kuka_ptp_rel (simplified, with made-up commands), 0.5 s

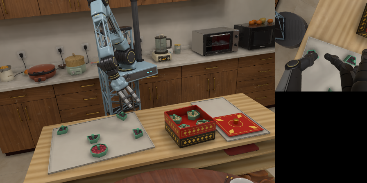R joints 72 23 36 129 3 36 -40, 457 -243 143, 10 26 -96, 99 -2 10, 20, tips 0 -23 176, 30 125 157, 0 21 178, -30 121 161. Torso joints 484. Base. Camera 1674 -870 782, -79 47 -39, 54 84 -9

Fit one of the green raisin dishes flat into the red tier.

PTP_REL {A1 2.67, A2 5.80, A3 -3.21, A4 2.62, A5 -0.54, A6 -6.62, A7 -3.30}
GRIP(19.9)
SET_ring({ring_x 0.0, ring_y -0.2, ring_z 0.2})
